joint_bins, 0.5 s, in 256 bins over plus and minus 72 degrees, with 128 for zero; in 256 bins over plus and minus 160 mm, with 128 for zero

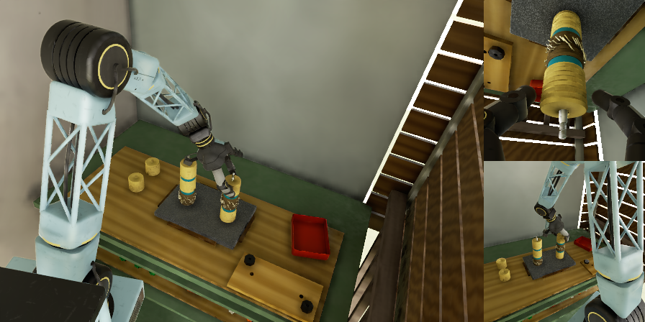R joints 8 15 -9 122 -45 40 13, 569 -287 211, 4 -52 -85, 100 8 0, 71, tips 0 -48 176, 30 125 157, 0 46 178, -30 125 157. Torso joints 465. Camera -345 -345 1062, 77 3 -64, 13 -98 12

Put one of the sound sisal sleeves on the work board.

128 128 128 128 128 128 128 76 128 139 128 128 128 128 128 116 128 128 128 128 128
